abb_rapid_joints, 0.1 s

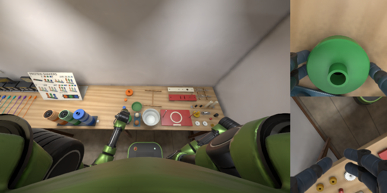R joints 59 -14 125 -34 -88 -126, 193 -519 165, 1 0 -100, 48 88 1, 16, tips 0 -17 145, 12 16 147, -12 16 147. L joints -15 -20 105 -21 -50 -145, 386 172 19, 0 0 -100, 98 19 0, 77, tips 0 47 145, 12 -47 146, -12 -47 147. Torso joints 784. Base. Camera 98 -1 924, 51 0 -86, 0 -100 0
T_ROB_R: MoveAbsJ [58.6,-14.3,124.9,-33.5,-88.4,-125.7], vmax, fine, tool0;
T_ROB_R: g_MoveTo 16.2;
T_ROB_R: Set_thumb [0.0,-17.4,145.2];
T_ROB_R: Set_index [11.5,15.9,146.8];
T_ROB_R: Set_middle [-11.5,15.9,146.6];
T_ROB_L: MoveAbsJ [-14.7,-20.1,104.9,-21.4,-49.7,-145.4], vmax, fine, tool0;
T_ROB_L: g_MoveTo 77.0;
T_ROB_L: Set_thumb [0.0,47.3,145.3];
T_ROB_L: Set_index [11.5,-46.8,146.4];
T_ROB_L: Set_middle [-11.5,-46.9,146.6];
Set_torso [784.4];
Set_base [0.0,0.0,0.0];

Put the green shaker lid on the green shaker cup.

T_ROB_R: Set_thumb [0.0,-17.9,145.9];
T_ROB_R: Set_index [11.5,16.2,146.8];
T_ROB_R: Set_middle [-11.5,16.3,146.5];
T_ROB_L: MoveAbsJ [-14.7,-20.0,105.1,-21.3,-50.0,-145.5], vmax, fine, tool0;
T_ROB_L: g_MoveTo 61.4;
T_ROB_L: Set_thumb [0.0,29.1,143.3];
T_ROB_L: Set_index [11.5,-30.6,145.4];
T_ROB_L: Set_middle [-11.5,-31.8,145.6];
Set_base [0.0,-0.1,0.0];
